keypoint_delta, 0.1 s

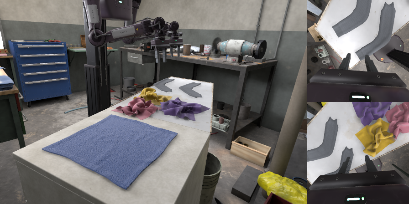R 55 154 1165, 12 99 -9, -77 3 -64, 44. L 175 153 1492, 10 99 -12, -95 6 -29, 44. Base. Camera 1160, 1 34 94, 100 -4 0

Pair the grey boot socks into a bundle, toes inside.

R508503511496501501491501507 L497504501491501514494502498 B500500500
